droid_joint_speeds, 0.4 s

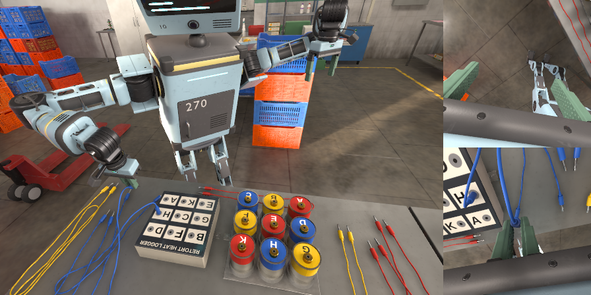R joints 88 90 -84 131 95 -84 79, 272 -380 180, -15 13 -98, -63 -78 0, 12. L joints 141 74 -91 116 -64 115 -132, 328 376 439, 1 0 -100, 0 -100 0, 110. Torso joints 490. Base. Camera 904 -326 710, -74 35 -58, 45 89 -4

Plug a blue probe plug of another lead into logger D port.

[0.49, -0.46, -0.25, 0.25, -0.94, -0.35, 1.08, 1.00, 0.01, 0.00, 0.01, 0.00, 0.01, 0.01, 0.00, 0.00, -0.003, 0.000, 0.000, 0.000]
